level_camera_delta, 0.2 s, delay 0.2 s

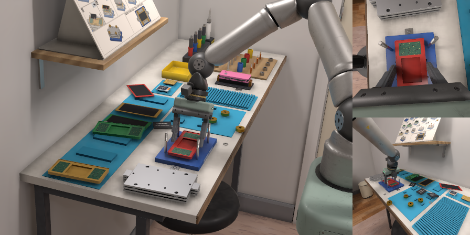R 73 803 1525, -14 91 -40, -95 0 33, 71. Camera 839, 2 43 90, 100 -5 0

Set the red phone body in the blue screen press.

R500507500500500500494
